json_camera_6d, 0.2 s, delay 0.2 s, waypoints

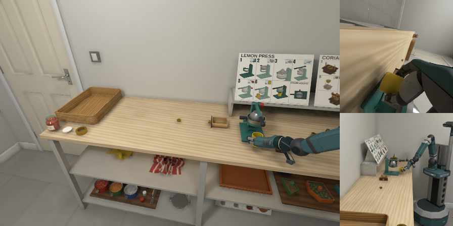R 467 143 1007, 17 -5 98, -99 -4 16, 46, tips 15 17 124, 21 79 125, 4 78 125. Base. Camera 725, -3 -85 -53
{"arm": {"position": [0.467, 0.143, 1.007], "rotation": [-0.028, 0.998, 0.055, -0.986, -0.036, 0.165], "gripper": 0.046, "thumb": [0.015, 0.017, 0.124], "index": [0.021, 0.079, 0.125], "middle": [0.004, 0.078, 0.125]}, "base": [0.000, 0.000, 0.000]}

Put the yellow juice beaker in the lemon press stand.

{"arm": {"position": [0.472, 0.134, 1.028], "rotation": [-0.025, 0.998, 0.056, -0.987, -0.034, 0.157], "gripper": 0.031, "thumb": [0.017, 0.046, 0.116], "index": [0.020, 0.059, 0.121], "middle": [0.004, 0.066, 0.123]}, "base": [0.000, 0.000, 0.001]}
